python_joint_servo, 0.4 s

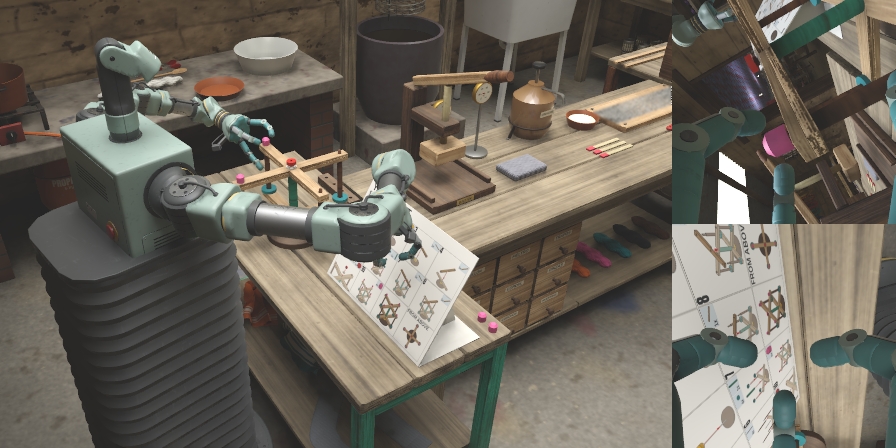R joints 104 67 -107 108 -118 102 55, 439 -387 991, -1 0 -100, -68 73 0, 42, tips 0 -29 133, 25 14 133, -25 15 133. L joints 72 55 -97 60 -26 89 43, 553 277 996, 14 -98 -14, -7 13 -99, 84, tips 0 87 145, 21 -12 146, -34 -19 147. Torso joints 397. Base. Camera -490 -1278 1959, 54 63 -56, 76 -65 -1
right.servo_j([1.821, 1.172, -1.873, 1.894, -2.057, 1.785, 0.968])
right.gripper.move(0.042)
right.move_thumb(0.000, -0.029, 0.133)
right.move_index(0.025, 0.014, 0.133)
right.move_middle(-0.025, 0.015, 0.133)
left.servo_j([1.251, 0.964, -1.696, 1.043, -0.454, 1.559, 0.747])
left.gripper.move(0.084)
left.move_thumb(0.000, 0.087, 0.145)
left.move_index(0.021, -0.012, 0.146)
left.move_middle(-0.034, -0.019, 0.147)
torso.move(0.397)
base.move(0.000, 0.000, 0.000)

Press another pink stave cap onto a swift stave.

right.servo_j([1.821, 1.173, -1.873, 1.894, -2.058, 1.785, 0.968])
left.servo_j([1.490, 1.072, -1.773, 1.111, -0.676, 1.573, 0.957])
left.move_thumb(0.000, 0.088, 0.145)
left.move_index(0.022, -0.013, 0.146)
left.move_middle(-0.033, -0.019, 0.147)
